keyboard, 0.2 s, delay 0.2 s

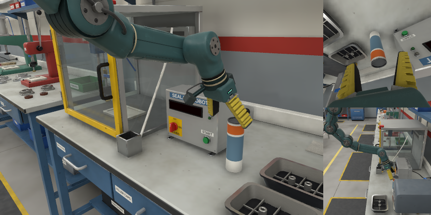R 183 271 677, 38 90 24, -54 0 84, 92. Base. Camera 443, -1 32 95, 100 5 0

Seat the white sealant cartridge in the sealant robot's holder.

> d7 f18 w5 x10
